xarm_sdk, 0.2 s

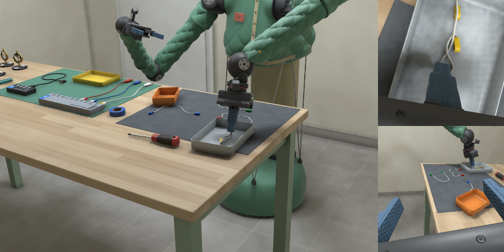R 621 -204 210, 13 99 -9, 94 -10 32, 110. L 960 473 37, 45 12 -89, 28 -96 0, 0. Camera 2105 1286 644, -69 -60 -39, -64 77 -4
right.set_servo_cartesian([621.4, -203.5, 209.9, 105.0, -70.8, 158.3])
right.set_gripper_position(850)
left.set_servo_cartesian([960.4, 472.8, 36.9, 179.7, -27.5, 16.3])
left.set_gripper_position(0)

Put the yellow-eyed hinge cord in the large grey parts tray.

right.set_servo_cartesian([621.2, -203.6, 210.0, 104.8, -70.8, 158.5])
left.set_servo_cartesian([960.8, 472.9, 29.8, 179.7, -27.6, 16.2])
